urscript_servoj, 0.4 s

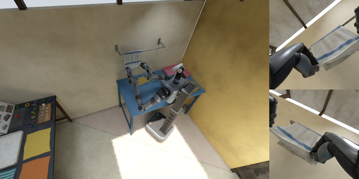R joints 41 20 -49 110 -56 -72 71, 597 6 451, 95 -9 -29, 29 -2 96, 0, tips 15 36 123, 23 43 122, 6 48 125, -13 47 121. L joints 17 40 -9 116 10 -9 37, 654 197 455, 86 -42 -27, -25 11 -96, 0, tips 17 -28 122, 23 -42 122, 6 -40 120, -13 -48 121. Torso joints 689. Base. Camera -261 1060 1469, 44 -49 -75, -71 -70 5
servoj([0.7186, 0.3562, -0.8590, 1.9204, -0.9789, -1.2562, 1.2460]) # right
rq_move(255) # right
set_thumb([0.015, 0.036, 0.123]) # right
set_index([0.023, 0.043, 0.122]) # right
set_middle([0.006, 0.048, 0.125]) # right
set_ring([-0.013, 0.047, 0.121]) # right
servoj([0.3022, 0.6955, -0.1606, 2.0181, 0.1760, -0.1572, 0.6442]) # left
rq_move(255) # left
set_thumb([0.017, -0.028, 0.122]) # left
set_index([0.023, -0.042, 0.122]) # left
set_middle([0.006, -0.040, 0.120]) # left
set_ring([-0.013, -0.048, 0.121]) # left
set_torso([0.689])
set_base([0.000, 0.000, 0.0000])

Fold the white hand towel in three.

servoj([0.8342, 0.2210, -0.8175, 2.0092, -0.7123, -1.4963, 0.9762]) # right
set_thumb([0.023, 0.076, 0.102]) # right
set_index([0.021, 0.024, 0.112]) # right
set_middle([0.006, 0.035, 0.118]) # right
set_ring([-0.012, 0.047, 0.121]) # right
servoj([0.2981, 1.0625, -0.1113, 2.1848, 0.3967, -0.4121, 0.7897]) # left
set_thumb([0.021, -0.061, 0.108]) # left
set_index([0.022, -0.026, 0.112]) # left
set_middle([0.006, -0.036, 0.118]) # left
